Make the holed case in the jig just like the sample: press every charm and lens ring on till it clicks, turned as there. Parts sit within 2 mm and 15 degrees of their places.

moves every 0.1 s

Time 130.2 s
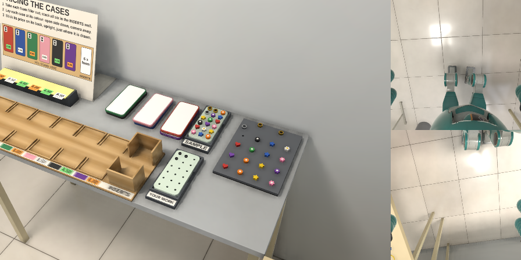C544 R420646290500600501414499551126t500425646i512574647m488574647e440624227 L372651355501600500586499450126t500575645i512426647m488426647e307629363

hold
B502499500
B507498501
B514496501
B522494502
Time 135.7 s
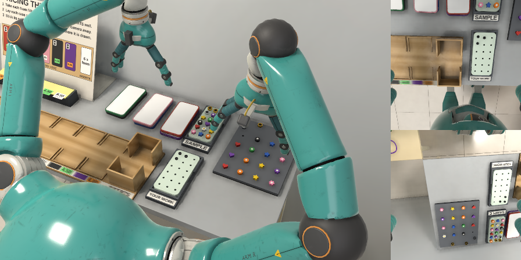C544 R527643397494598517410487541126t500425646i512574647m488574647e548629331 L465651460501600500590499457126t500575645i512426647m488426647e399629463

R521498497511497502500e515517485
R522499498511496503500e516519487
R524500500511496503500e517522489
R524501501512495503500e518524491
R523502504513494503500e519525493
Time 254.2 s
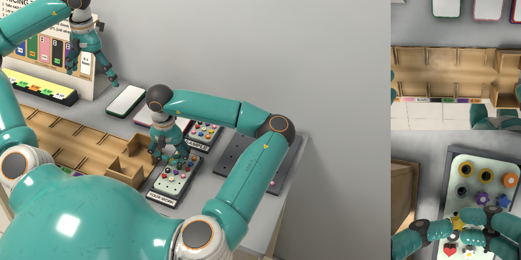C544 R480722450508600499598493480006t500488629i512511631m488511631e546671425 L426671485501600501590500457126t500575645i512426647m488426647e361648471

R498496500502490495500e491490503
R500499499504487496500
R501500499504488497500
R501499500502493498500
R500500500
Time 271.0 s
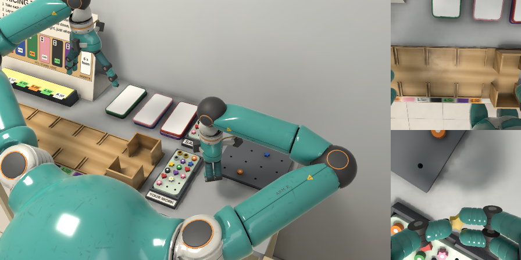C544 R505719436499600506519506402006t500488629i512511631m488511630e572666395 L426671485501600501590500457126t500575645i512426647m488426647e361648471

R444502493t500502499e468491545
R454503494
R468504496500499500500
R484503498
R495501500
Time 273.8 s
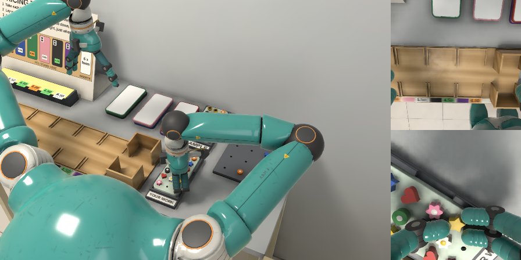C544 R487727434499600505519506402011t500485628i512513630m488513630e560667413 L426671485501600501590500457126t500575645i512426647m488426647e361648471

R500493500
R503486502t500498501i500502500m500502500
R515483507
R530483513m500502500
R544489519e524500469
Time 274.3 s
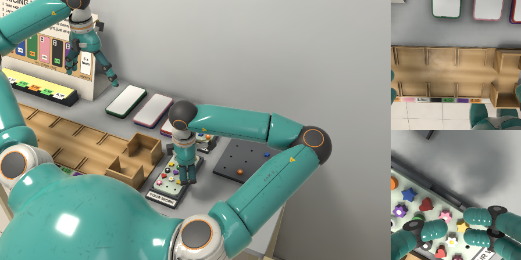C544 R493720437499600506519506402015t500483629i512515630m488515630e564665408 L426671485501600501590500457126t500575645i512426647m488426647e361648471

R554496524e524505467
R557499525e521507469
R557500525e516507474
R558500526500501500500e512505478
R557500526
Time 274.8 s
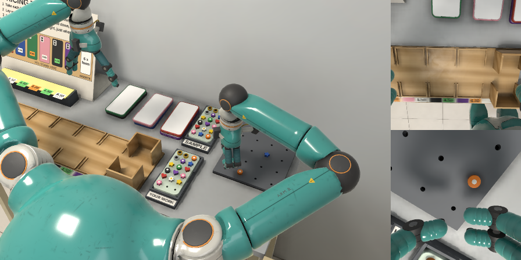C544 R525719451498600505518505402016t500483629i512515630m488515630e575668392 L426671485501600501590500457126t500575645i512426647m488426647e361648471

R557502525
R555505525
R546507521
R532508514
R516505508
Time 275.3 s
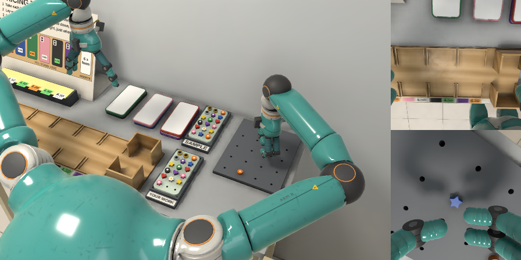C544 R552722462498600505518505402016t500483629i512515630m488516630e577672389 L426671485501600501590500457126t500575645i512426647m488426647e361648471

R504502503
hold
hold
R500512499
R500522499
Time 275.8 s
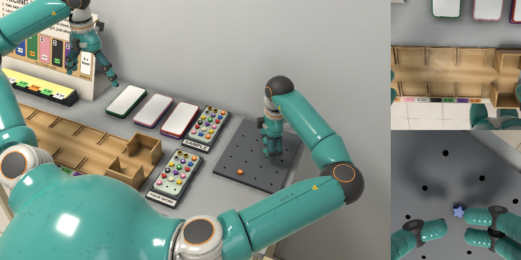C544 R553725463499600505518505402016t500483629i512515630m488516630e577673389 L426671485501600501590500457126t500575645i512426647m488426647e361648471

R500518500
R500508500t500505500i500496500m500496500
R500503500t500506500
Ri500496500m500496500
Rt500504500i500496500m500496500
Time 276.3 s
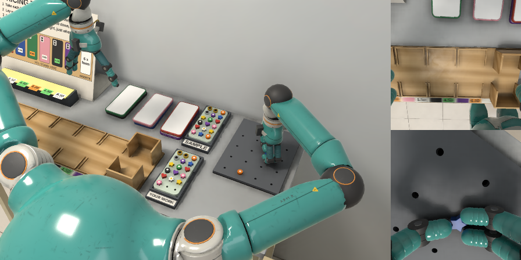C544 R553730463499600505518505402008t500488630i512512630m488512630e577676389 L426671485501600501590500457126t500575645i512426647m488426647e361648471

Rt500498500i500500501m500496500
Rt500499499m500500501
Rt500502498i500498499m500499499
hold
Rm500499499
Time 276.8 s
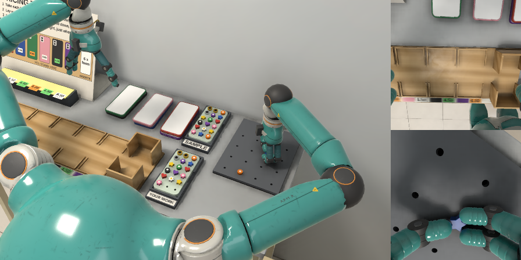C544 R553730462499600505518505402007t500488629i512512631m488511630e577676389 L426671485501600501590500457126t500575645i512426647m488426647e361648471

hold
Rt500501500
Rm500498499
R500499500t500502499
R500496500
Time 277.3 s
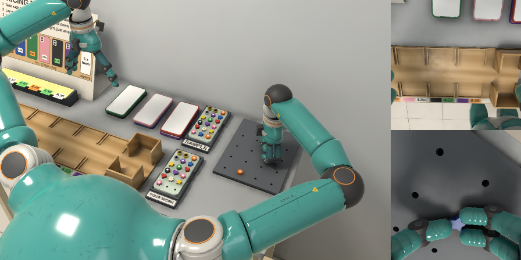C544 R553730462499600505518505402007t500488629i512512631m488511630e577675389 L426671485501600501590500457126t500575645i512426647m488426647e361648471

R499492500
R497486499
R493482497
R482481492i500497498
R471482487e498488499
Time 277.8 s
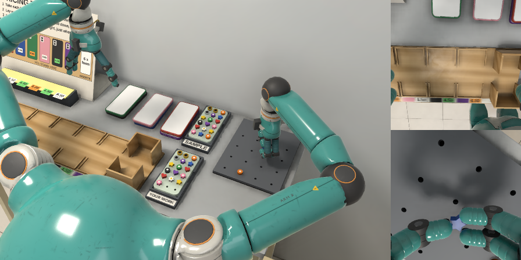C544 R549722461499600506518506402007t500488629i512512631m488511630e577672389 L426671485501600501590500457126t500575645i512426647m488426647e361648471

R459488482e497490502
R451494479e496492505
R447498477
R446500477t500503499
R446501477
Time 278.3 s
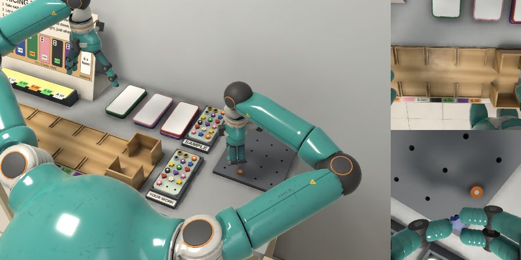C544 R522718449499600506518506402006t500488629i512512631m488511630e574668393 L426671485501600501590500457126t500575645i512426647m488426647e361648471

R447500477499499500500
R447500478m500497499
R447501478e478489529
R447502477
R449503478
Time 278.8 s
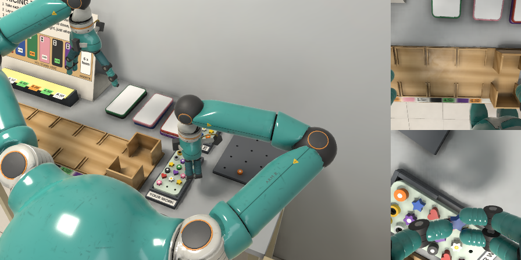C544 R492719437500600505519505402006t500488629i512512631m488511631e562663408 L426671485501600501590500457126t500575645i512426647m488426647e361648471

R458503483
R471503488
R485502493
hold
hold
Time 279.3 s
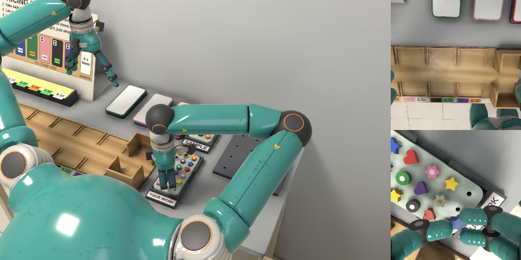C544 R478720431499600505519505402006t500488629i512512631m488511631e552661418 L426671485501600501590500457126t500575645i512426647m488426647e361648471

hold
hold
hold
R500508500
R499515500
R499513501
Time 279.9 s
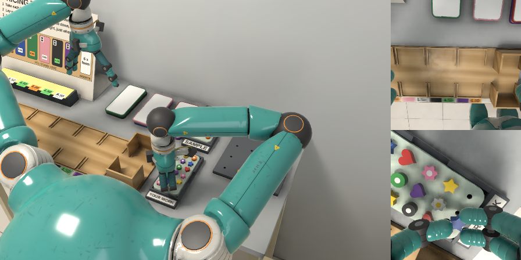C544 R478723431499600505519505402006t500488629i512512631m488511631e553663418 L426671485501600501590500457126t500575645i512426647m488426647e361648471

R499508501
R500506500501499500500
R500505499
R500503500500500500500
hold
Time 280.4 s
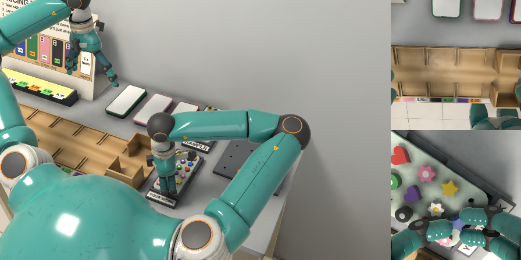C544 R478726431499600505519505402006t500488629i512512630m488511631e553665419 L426671485501600501590500457126t500575645i512426647m488426647e361648471

hold
R500500500
hold
R500502500
R500504500
hold
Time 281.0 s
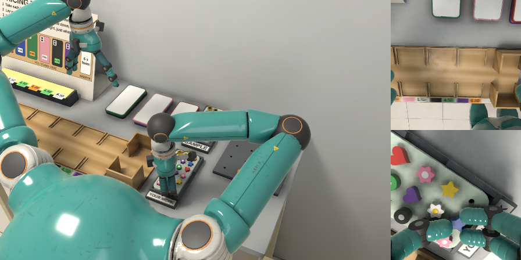C544 R478727431499600505519505402006t500488629i512512630m488511631e553666419 L426671485501600501590500457126t500575645i512426647m488426647e361648471

hold
Rt500502500i500498500m500498499
Rt500501500i500499500m500499500
Rt500499500i500501500m500501500
Rt500498500i500502500m500502500
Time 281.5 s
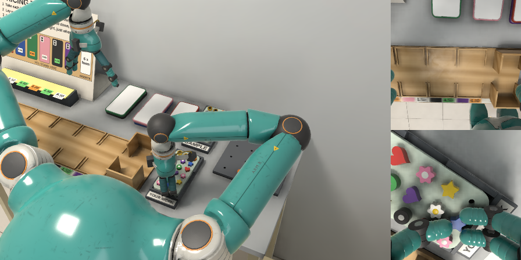C544 R478727431499600505519505402007t500488629i512512630m488511631e553666419 L426671485501600501590500457126t500575645i512426647m488426647e361648471

Rt500497500i500503500m500503500
Ri500502500m500502500
R500500500
R500493500t500498501
R503486501t500497501i500501500m500502500
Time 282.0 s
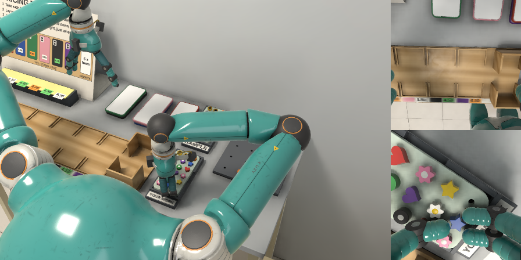C544 R478726431499600505519505402012t500485629i512514630m488513631e553665419 L426671485501600501590500457126t500575645i512426647m488426647e361648471

R515482504500499500500m500503500
R530483508500498500500i500501500e523494475
R544489512500497500500i500501500e532499465
R553496515500496500500
R557500516499495500500
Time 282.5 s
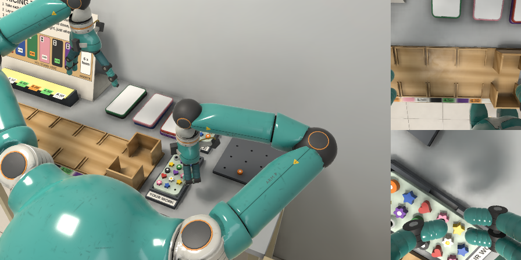C544 R497719436498600505523506403016t500483629i512516630m488516631e566664404 L426671485501600501590500457126t500575645i512426647m488426647e361648471

R558500516500495500500
R557502516500495500500
R555504515500496499500
R545508512500497499500
R532510509500497499500
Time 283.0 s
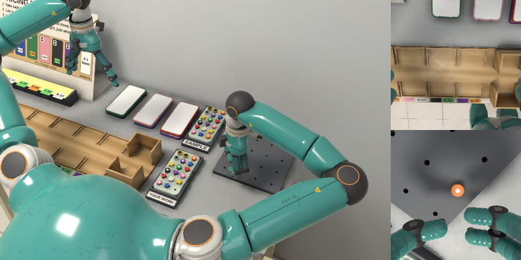C544 R527721444498600505531505405016t500483629i512516630m488516631e577670386 L426671485501600501590500457126t500575645i512426647m488426647e361648471

R516507505
R504502502
R500500500
hold
R500502500
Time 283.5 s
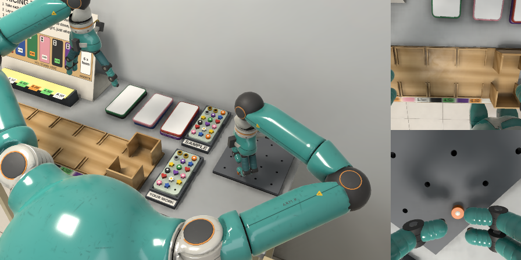C544 R531723445498600505533505406016t500483629i512516630m488516631e578671384 L426671485501600501590500457126t500575645i512426647m488426647e361648471

R499511500e501499498
R499519500e501504500
R499515500
R500509500
hold
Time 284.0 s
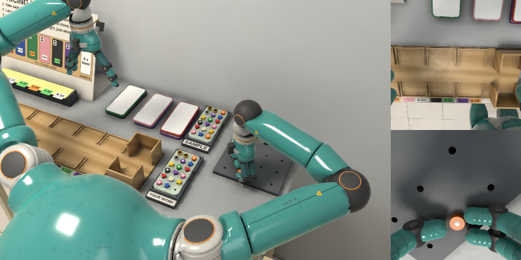C544 R531730445499600505533505406016t500483629i512516630m488516631e578673385 L426671485501600501590500457126t500575645i512426647m488426647e361648471

R500500500501500500500
Rt500504500i500496500m500496500
R500500500t500505500i500495500m500495500
Rm500495500
Rt500504500i500495500m500495500
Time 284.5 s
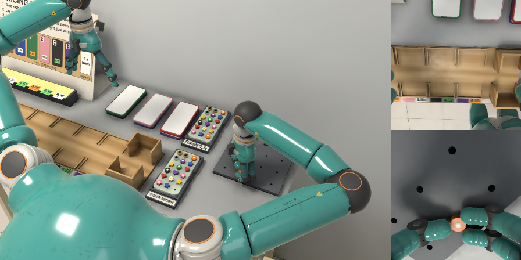C544 R531730445499600505533506406008t500487629i512512630m488512631e579673384 L426671485501600501590500457126t500575645i512426647m488426647e361648471

Rt500498500i500495500m500495500
Rt500499500i500499500m500499500
Rt500501498i500499498m500498498
Rt500504498i500499498
Ri500498499m500498499
Rt500502500i500498500
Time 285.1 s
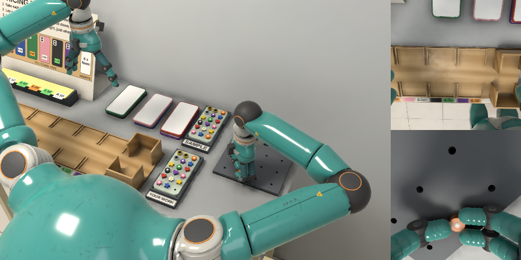C544 R531730445499600505533506406007t500487629i512511630m488510631e579673384 L426671485501600501590500457126t500575645i512426647m488426647e361648471

hold
Ri500498499m500498499
R500500500t500502499
R500496500
R499492500
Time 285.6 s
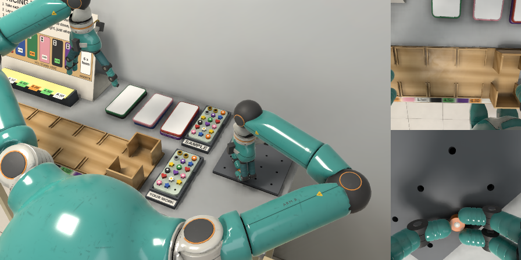C544 R531728445499600505533506406007t500487629i512511631m488510631e579673384 L426671485501600501590500457126t500575645i512426647m488426647e361648471

R498487500
R495483498
R485480494
R473480490
R462488486
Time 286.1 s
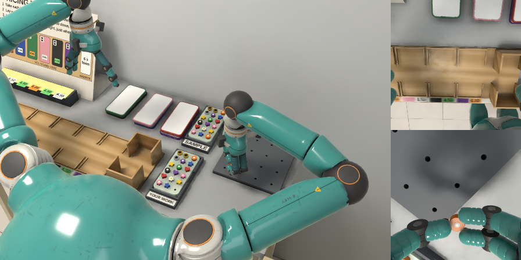C544 R522719442498600506533506406007t500487629i512511631m488510631e577669387 L426671485501600501590500457126t500575645i512426647m488426647e361648471

R453496483e488491523
R450500482500499500500e484490528
R450500482
R450501482
R452503482
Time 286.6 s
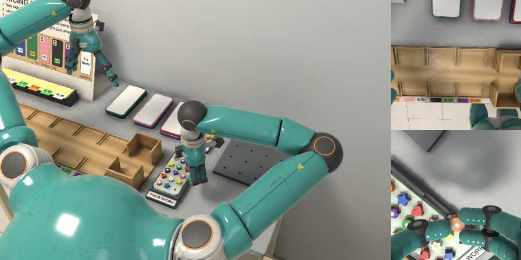C544 R494719432499600506534506406007t500487629i512511631m488510631e567664403 L426671485501600501590500457126t500575645i512426647m488426647e361648471

R462504486499499501500t500503499
R473504490
R486503494
R495501498t500502499
hold
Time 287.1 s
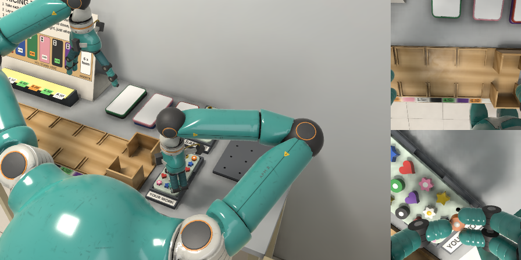C544 R484720428498600505534505406006t500488629i512510631m488510631e558663413 L426671485501600501590500457126t500575645i512426647m488426647e361648471

hold
R500507501
R500514501
R500512500
R500508500
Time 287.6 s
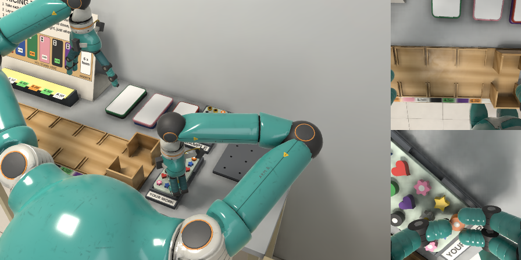C544 R484724428498600505534505406006t500488629i512510630m488510630e558666414 L426671485501600501590500457126t500575645i512426647m488426647e361648471

R500506500e499499500
R500505500e499499500
hold
Rt500503498i500497499m500498499
Rm500497499
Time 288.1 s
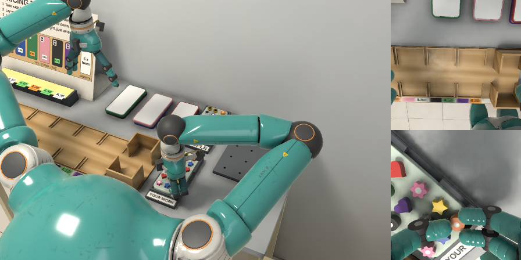C544 R484726428498600505534505406006t500488629i512510630m488510630e558666414 L426671485501600501590500457126t500575645i512426647m488426647e361648471

hold
R499501500
R499503500
R499504500
hold
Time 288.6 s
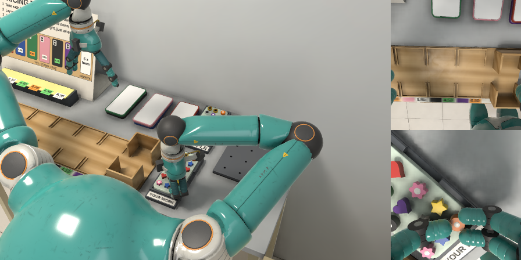C544 R484726428498600505534505406006t500488629i512511630m488510630e559666414 L426671485501600501590500457126t500575645i512426647m488426647e361648471

hold
R499503501t500502499i500498499m500498499
Rt500501500i500499500m500499500
Rt500499500i500501500m500501500
Rt500497500i500502500m500502500
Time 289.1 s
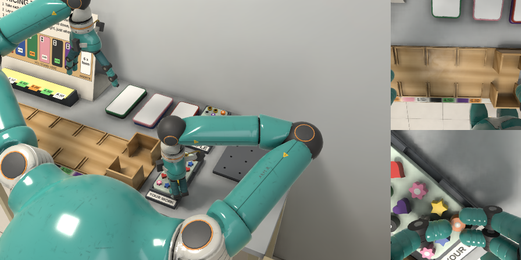C544 R484727428498600505534505406007t500488628i512511630m488511630e559666414 L426671485501600501590500457126t500575645i512426647m488426647e361648471

Ri500502500m500502500
R499502500
R499500500
R500493500t500497502
R501482500
R504458503500500499500t500500501i500501500m500501500
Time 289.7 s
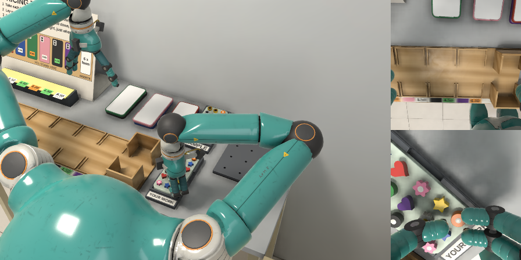C544 R484723428498600505534505406012t500484629i512513630m488512630e559664413 L426671485501600501590500457126t500575645i512426647m488426647e361648471

R508440507t500497500i500504500m500505500
R511454510499500500500t500489501i500513500m500514500
R513480512498500499500t500482502i500520504m500520504
R515495514498500499500t500481509i500525515m500526515
R514499514t500475515i500525515m500526515e505502495
